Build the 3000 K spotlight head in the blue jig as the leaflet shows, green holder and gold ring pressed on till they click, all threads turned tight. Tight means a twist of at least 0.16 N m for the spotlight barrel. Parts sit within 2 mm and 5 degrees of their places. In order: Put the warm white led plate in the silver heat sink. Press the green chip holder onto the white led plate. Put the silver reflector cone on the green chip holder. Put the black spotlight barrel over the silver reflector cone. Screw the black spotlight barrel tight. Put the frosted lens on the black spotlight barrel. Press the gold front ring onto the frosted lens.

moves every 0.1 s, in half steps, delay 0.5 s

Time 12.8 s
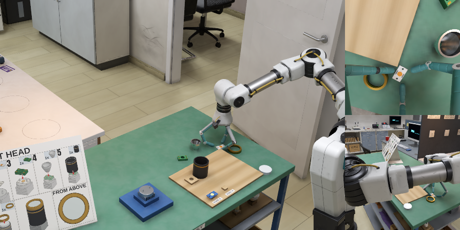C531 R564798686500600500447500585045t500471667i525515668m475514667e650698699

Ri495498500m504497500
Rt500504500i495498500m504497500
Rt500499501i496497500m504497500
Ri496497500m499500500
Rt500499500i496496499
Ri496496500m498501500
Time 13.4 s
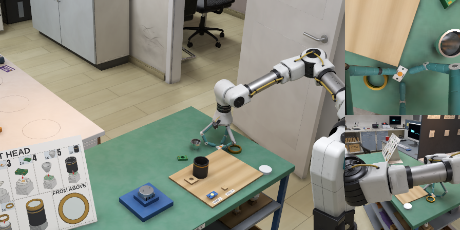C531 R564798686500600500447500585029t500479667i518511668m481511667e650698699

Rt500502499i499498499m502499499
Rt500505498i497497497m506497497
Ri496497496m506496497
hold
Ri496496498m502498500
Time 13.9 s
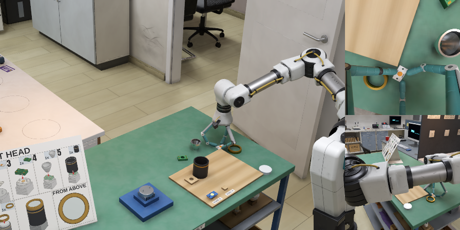C531 R564798686500600500447500585026t500478667i513509668m482510668e650698699

Rm501498500
hold
hold
R499492498
R499482496e499490498
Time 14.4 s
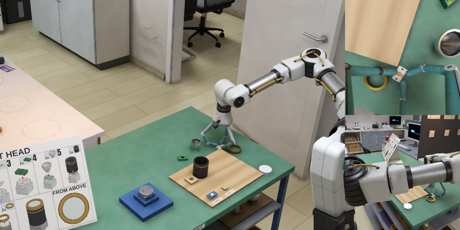C531 R564798686500600500447500585021t500480666i512509667m487508666e650698699

R499466496i498496499m500498500e503480497
R496452495i500497499m499499500
R489438491500498500500
R479432485498496499500
R457428475498492499500
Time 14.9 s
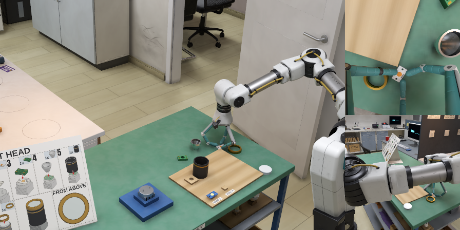C531 R564798686500600500447500585021t500479667i512508667m487508666e651697699

R439430462497490497500
R416434448497488497500e416478463
R400438438497488497500e398482453
R386446432497488497500e386486440
R383454429495488497500e385498436
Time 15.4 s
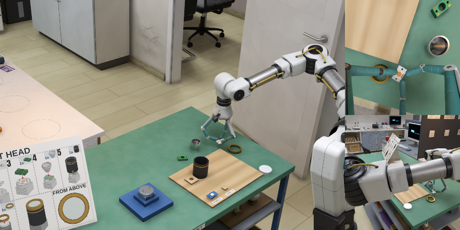C531 R561786685500600499446501584021t500479667i512508667m486508666e649691697

R388468433496488499500e393506434
R403482441496488499500
R428494455498490499500i499496499m499498500
R451500469498492501500t500505497
R473502481
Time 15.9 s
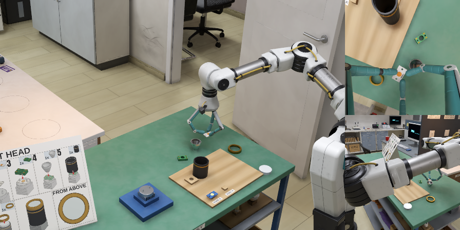C531 R540774673503600497439505579021t500479667i512508667m486508666e628688687

R489500491t500504498
hold
hold
Rt500505498m500498500
hold
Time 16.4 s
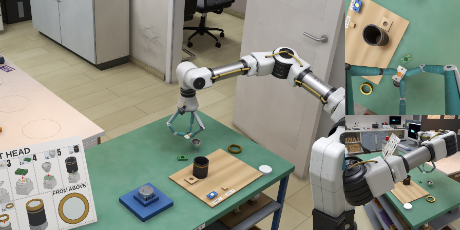C531 R525772664504600494433507574021t500479667i512508667m486508666e614690677

hold
B499503500
B497510500
R498498494 B494521499
B490532499
B487542499
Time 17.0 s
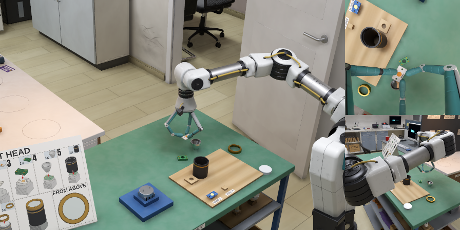C531 R525773664504600494433507574022t500479667i512508667m486508667e614690677

B484551499
B482557499
B480561499
B479564499
B479565499
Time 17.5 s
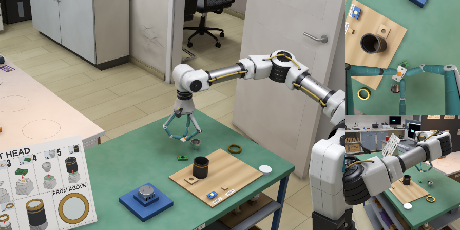C531 R520773653504600494433507574022t500479667i512508667m486508667e607691665

B480564499
B481561499
B482556499
B484549499
B487540499
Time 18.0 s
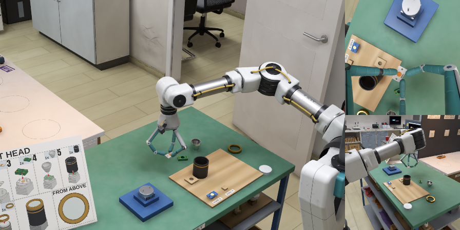C531 R505773625504600495434507575022t500479667i512508667m486508667e592691635

B491530500
Rm500497499 B494520500
B497509500
hold
hold
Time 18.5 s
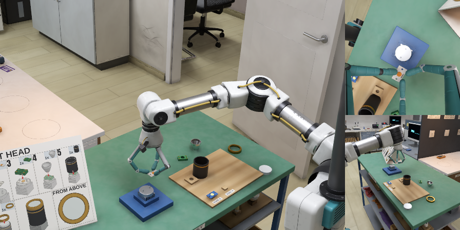C531 R491773598504600495434507575022t500479667i512508667m486508667e580691610

hold
hold
hold
R499514496 B500500500
R499530496501498497500
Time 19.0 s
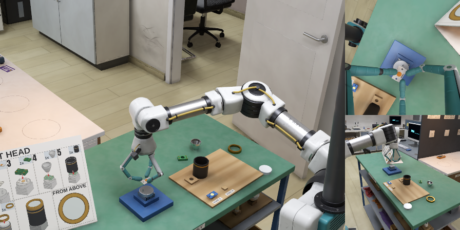C531 R488773592504600495434507575022t500479667i512508667m486508666e578690606

R499532496
R499522496
R499508496502500499500
hold
hold
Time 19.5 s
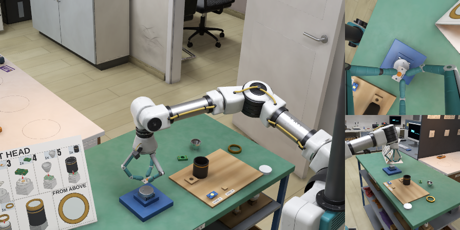C531 R489774593504600494434507575022t500479667i512508667m486508666e577692605

hold
R498502492501500502500
R495506489501498504500
R495508491
R496510493
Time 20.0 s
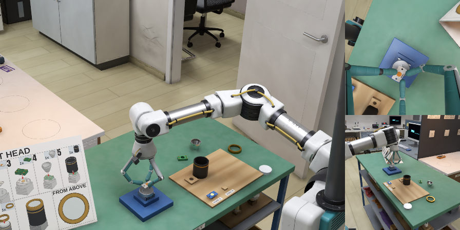C531 R489778593505600495434507574022t500479667i512508667m486508666e576693605

R499508496
R501508496
hold
hold
hold
R501502497
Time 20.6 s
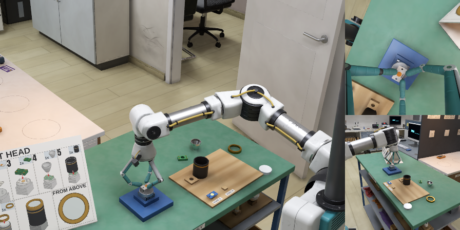C531 R488780592503600496433505574022t500479667i512508667m486508666e576694605

R501506497
R501510497
R499510498
hold
hold
hold
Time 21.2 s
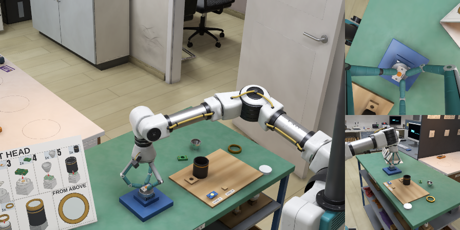C531 R488781592504600496433505574022t500479667i512508667m486508666e576695605

Rt500504498i499497500
Rt500501499i500499500m500499500
Rt500499500i501500500m499500500
Rt500498500i501501500m499501500
Rt500498500i502501500m498502500
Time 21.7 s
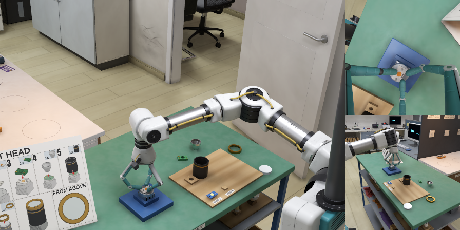C531 R488782592504600496433506574022t500479667i512508667m486508666e576696605

Rt500497500i503502500m497502500
Rt500494500i507504500m494504500
Rt500495501i509504500m494503501
Rt500498501
Rt500501501i504502500
Rm499501500
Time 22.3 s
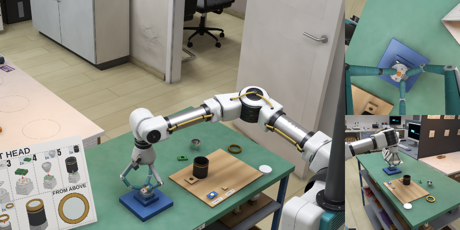C531 R488782592504600496433506574026t500477667i514509667m484510667e576696606

hold
hold
R501484496t500495504i505502504m495503504
R501466496t500491517i510505519m490505519
R501438497499496503500t500484530i512507531m488507531e503472497
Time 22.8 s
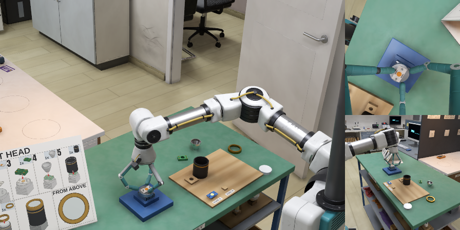C531 R488783592503600496433505574040t500473668i523514667m477513667e576696606

R503420501499488503500t500490524i507504523m492504523e510464497
R515412522499466503500i506504512m494504512e518464505
R530416549501442502500t500496503
R548438579501418502500t500496501
R558462599499402504500
R563482610499390504500e564518551
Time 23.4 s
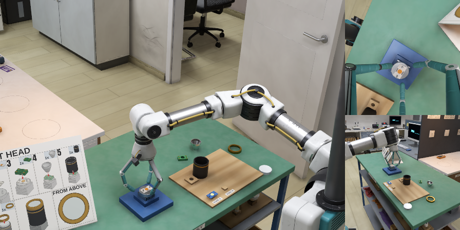C531 R488775592503600495431505572072t500457696i537521696m463521696e577692605

R565492616499380504500e567520548
R566498613501372504500e562524544
R566504613501368504500e561532542
R566512612501366504500e558536539
R565516614501366504500e554532533
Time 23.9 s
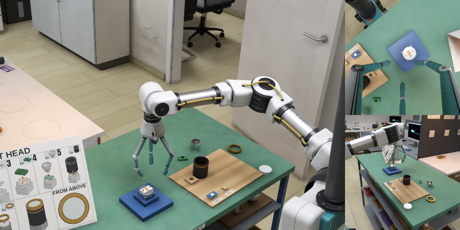C531 R497763608502600496403503524080t500454699i540523699m460523699e588690613

R564518612501368504500e551530528
R565526610503374501500e549532524
R562536606503382501500e544538522
R557550595503392501500e533540519
R541562573503406501500e523542514
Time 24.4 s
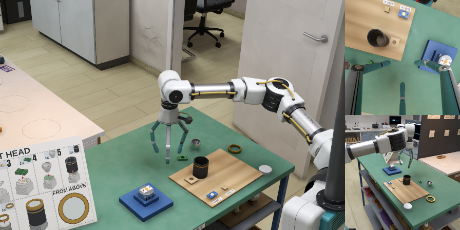C531 R511765635501600498430499429080t500454699i540523699m460523699e601695622

R527566546503424501500e518540509
R515560522503450501500e506532506
R507548508e506530505
R503528501e501518502
R501514496
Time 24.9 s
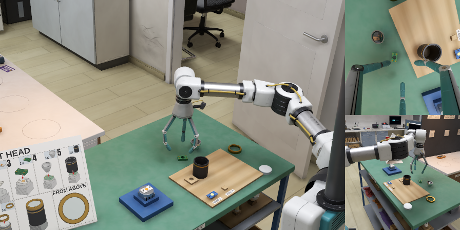C531 R523775655500600499501499400080t500454699i540523699m460523699e610702627

hold
hold
hold
hold
Rt500513500i485491501m515491501
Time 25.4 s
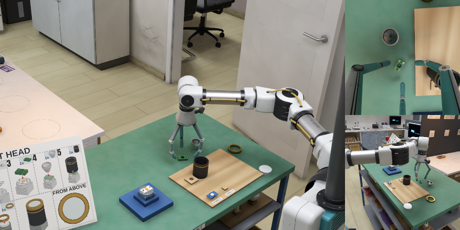C531 R524783658500600500517500401080t500454699i540523699m460523699e612707628

Rm514491501
Ri485491500m514491500
Ri486492499m514492499
hold
hold
Rm502499500
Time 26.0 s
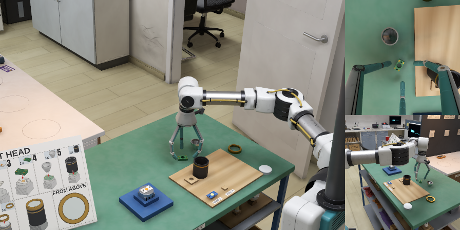C531 R524783658500600500517500401052t500466699i527516700m473516700e612707628

hold
hold
R499516498
R499532496
R499538496
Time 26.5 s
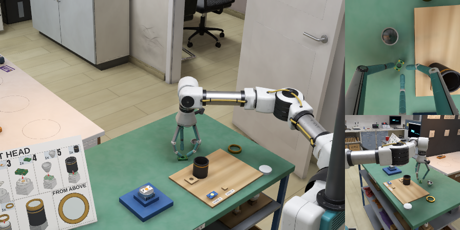C531 R524783658500600500517500401033t500466699i515509699m484509699e612707628

R497526499
R499514498
R499508498
hold
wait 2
R501496496
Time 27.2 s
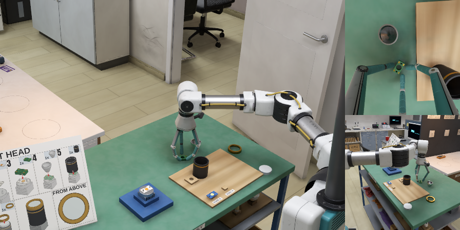C531 R524789658500600500517500401033t500466699i515509699m484509699e611710628

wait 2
Rt500513501i496498500m504498500
hold
Rt500514500
Rt500516499i498497500m503497500
Rt500517498i497495500m505494500
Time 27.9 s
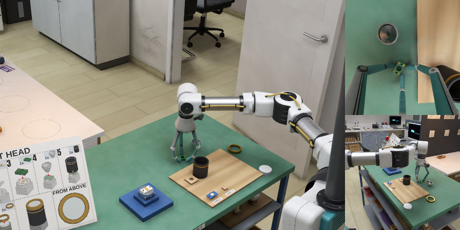C531 R524790658500600500517500401033t500467699i515509699m484509699e611710628

Rt500519496i495491499m506491499
Rt500523493i494487497m507486497
Rt500524492i493483495m507482494
Ri493480493m506480493
hold
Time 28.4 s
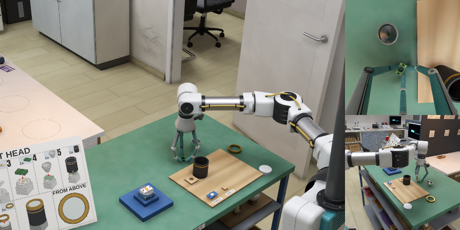C531 R524790658500600500517500401023t500480702i513511701m488511701e611710628

hold
R498486494
R496472489500496500500
R487452473500492500500
R477438453500486500500
R464430423500480500500e478466490
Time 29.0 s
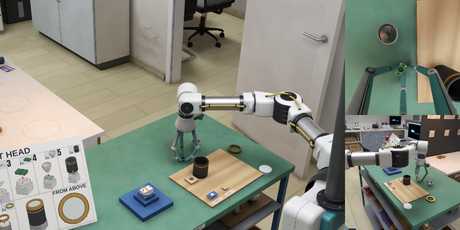C531 R524790658500600500517500401020t500479702i511509700m488509700e611710628

R451428402499476498500e466462483
R442430382499472498500e454460479
R436436369497470499500
R432442362497470499500
R432446360498470501500
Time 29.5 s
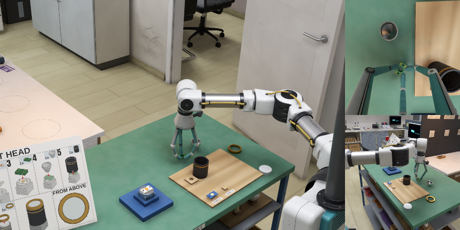C531 R521781651500600500524500403021t500479702i511509699m488509700e610706627

R431452358498470501500e427478462
R430458356498470501500e426476456
R430466356497470499500e421480449
R432476360498472501500e421488447
R440500380496476501500e429502453
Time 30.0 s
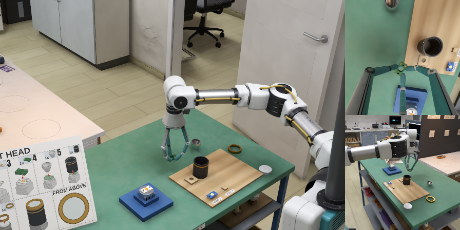C531 R509769628501600499541499409021t500479702i511509699m488509700e599699622

R453520403498480501500
R472536442498488501500
R487538471
R496526489
R501514496
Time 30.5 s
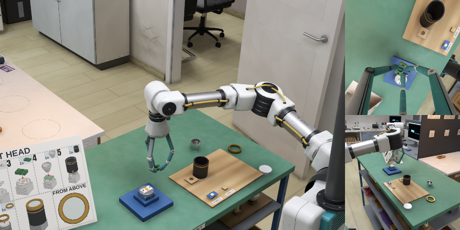C531 R493762597501600498561498421020t500479702i511509699m488509700e583695612

hold
hold
hold
hold
R503502495503496501500
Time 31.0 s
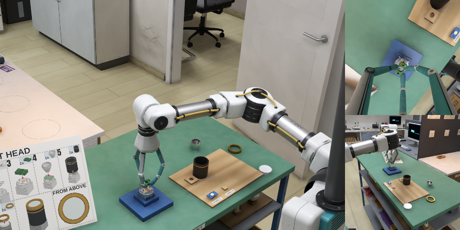C531 R489769589501600497565497424020t500479702i511509699m488509700e579699609

R503506497504494501500
R505510496
R503510497
R501510497
R499508496
hold
